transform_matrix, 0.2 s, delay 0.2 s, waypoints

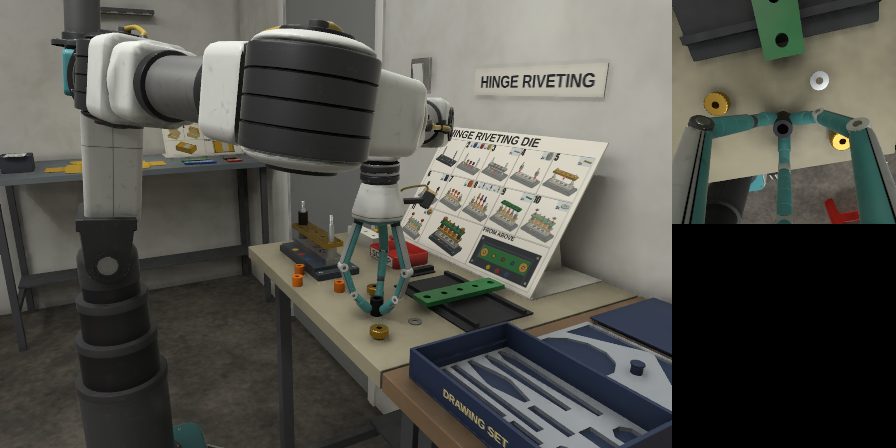R 392 -297 17, 0 0 -100, -63 -77 0, 16, tips 0 -16 198, 12 7 198, -12 7 198. Base. Camera 28 -931 356, 40 88 -27, 91 -42 0
matrix: 0.774 -0.633 0.002 0.392 -0.633 -0.774 0.002 -0.297 0.000 -0.003 -1.000 0.017; gripper: 0.016; thumb: 0.000 -0.016 0.198; index: 0.012 0.007 0.198; middle: -0.012 0.007 0.198
base: 0.000 0.000 0.000

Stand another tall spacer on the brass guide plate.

matrix: 0.764 -0.645 0.000 0.396 -0.645 -0.764 0.001 -0.203 -0.001 -0.001 -1.000 0.096; gripper: 0.001; thumb: 0.000 -0.008 0.196; index: 0.002 0.001 0.195; middle: -0.003 0.001 0.194
